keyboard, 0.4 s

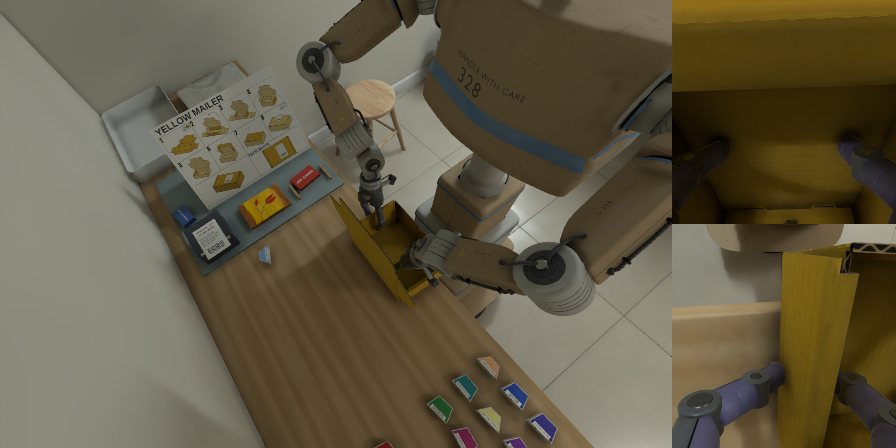R 6 922 503, -1 97 -26, 53 -22 -82, 18, tips 0 -6 145, 0 29 146. L 89 931 375, -21 93 32, -84 0 -55, 79, tips 0 47 146, 0 -48 146. Base. Camera 950, -10 88 47, 99 11 0

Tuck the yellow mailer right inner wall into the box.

R> w1 k1 l1 x18 thumb 0 2 -2 index 0 -4 -3 L> x1
